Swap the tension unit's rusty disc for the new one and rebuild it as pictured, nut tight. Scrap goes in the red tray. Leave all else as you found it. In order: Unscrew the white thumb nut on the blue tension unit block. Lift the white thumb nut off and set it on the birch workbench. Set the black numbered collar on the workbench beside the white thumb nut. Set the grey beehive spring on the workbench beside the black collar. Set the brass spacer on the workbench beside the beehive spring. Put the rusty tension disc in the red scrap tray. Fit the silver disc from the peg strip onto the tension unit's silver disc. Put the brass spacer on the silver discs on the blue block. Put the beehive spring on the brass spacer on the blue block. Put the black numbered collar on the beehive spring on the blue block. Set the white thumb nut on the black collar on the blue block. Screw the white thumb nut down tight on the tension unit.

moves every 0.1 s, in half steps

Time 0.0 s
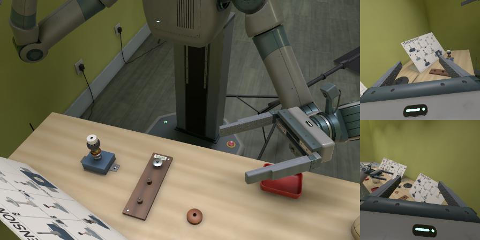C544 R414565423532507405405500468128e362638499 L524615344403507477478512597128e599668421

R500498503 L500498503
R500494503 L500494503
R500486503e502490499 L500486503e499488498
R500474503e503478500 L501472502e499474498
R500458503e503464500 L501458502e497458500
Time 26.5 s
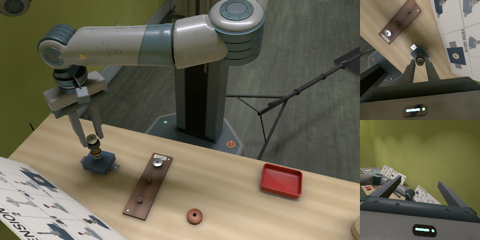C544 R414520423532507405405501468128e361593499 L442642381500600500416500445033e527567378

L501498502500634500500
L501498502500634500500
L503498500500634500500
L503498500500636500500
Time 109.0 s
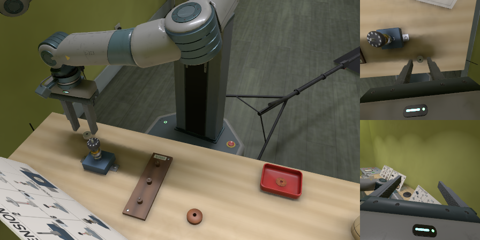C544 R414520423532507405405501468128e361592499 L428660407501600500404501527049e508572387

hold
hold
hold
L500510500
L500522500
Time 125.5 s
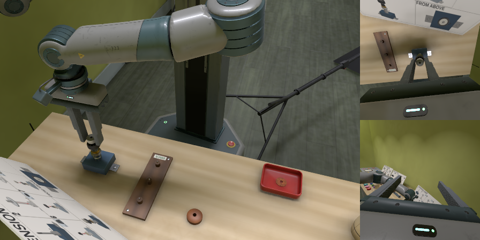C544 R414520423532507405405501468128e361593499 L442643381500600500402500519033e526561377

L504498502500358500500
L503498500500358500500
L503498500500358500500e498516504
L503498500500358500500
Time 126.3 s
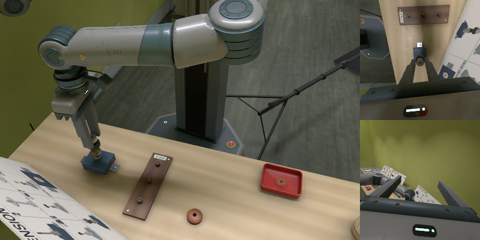C544 R414520423532507405405501468128e361593499 L442643381500600500488500401033e527567378

L503498500500358500500
L503498500500358500500e499520506
L504498502500358500500
L501498502500358500500
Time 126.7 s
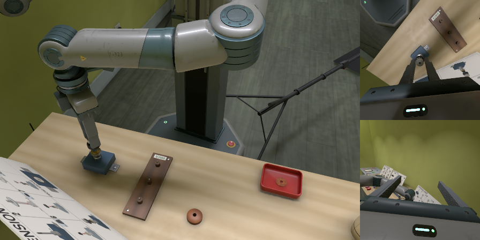C544 R414520423532507405405501468128e361592499 L442643381500600500557500418033e527570378

L502498503500358500500
L501498502500358500500e497524510
L503498500498358501500
L503500500498358501500
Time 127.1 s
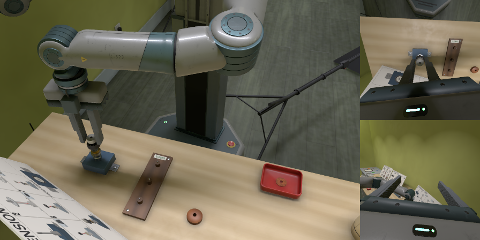C544 R414520423532507405405501468128e361592499 L442643381500600500600500496033e527574380

L504500502498358501500e497528510
L501498502500358500500
L501498502500358500500
L501498502501366502500e497530512
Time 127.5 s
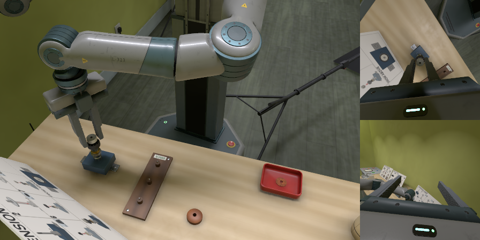C544 R414520423532507405405501468128e361593499 L442643381501600500571499570033e527579382

L504498502498404501500
L503498500498448501500
hold
L503498500500496500467
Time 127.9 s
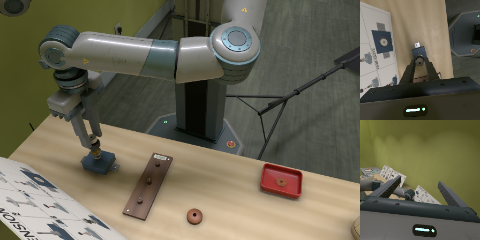C544 R414520423532507405405501468128e361592499 L442643381500600500545500589033e527582383

L503498500
hold
hold
L504498502500508500500
L504498502500546500500
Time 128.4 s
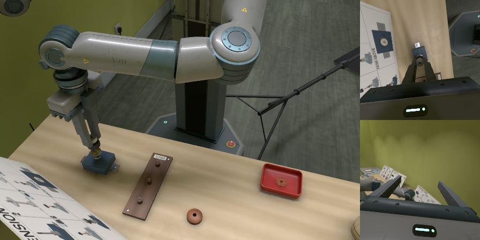C544 R414520423532507405405501468128e361592499 L442643381500600500545500589023e527582383

L504498502500590500500
L504498502500624500500e499470488
L504498502502638499500
L504498502502642499500
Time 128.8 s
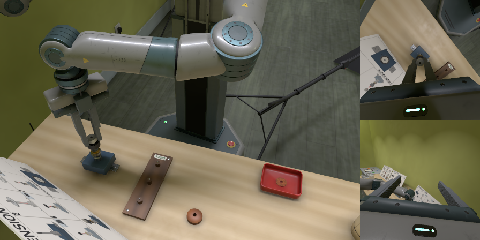C544 R414520423532507405405501468128e361592499 L442643381500600500588500548023e527578381

L504498502500642500500
L504498502499642498500e494470492
L504498502499642498500
L504498502499642498500
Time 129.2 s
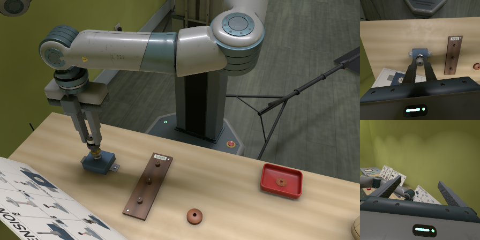C544 R414520423532507405405501468128e361592499 L442643381500600500598500479023e527573379

L504498502499642498500
L504498502499642498500
L504498502499642498500e491474495
L504498502499642498500
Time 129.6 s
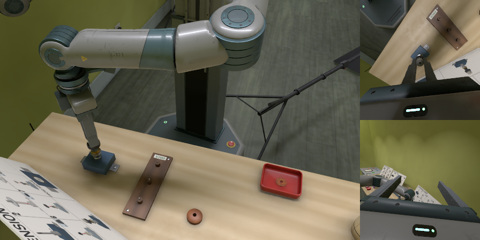C544 R414520423532507405405501468128e361593499 L442643381500600500542500409023e527570378

L504498502499642498500
L504498502499642498500
L504498502499642498500
L504498502499642498500e493478498
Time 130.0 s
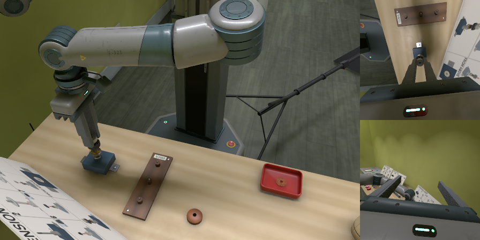C544 R414520423532507405405501468128e361592499 L442643381500600500462500408023e527566378

L504498502499642498500
L504498502500642500500
L504498502500644500500
L502498503500644500500
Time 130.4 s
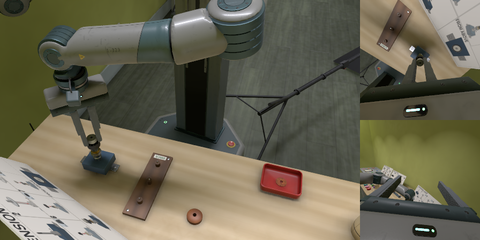C544 R414520423532507405405501468128e361592499 L442643381500600500406500465023e526563377

L502498503500642500500e492484499
L502498503500642500500
L504498502500642500500
L504498502500642500500
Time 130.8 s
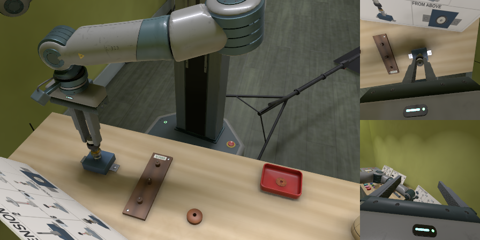C544 R414520423532507405405501468128e361593499 L442643381500600500411500545023e526561377

L504498502500642500500e494486499
L504498502500642500500
L504498502500636500500
L504498502500598500500
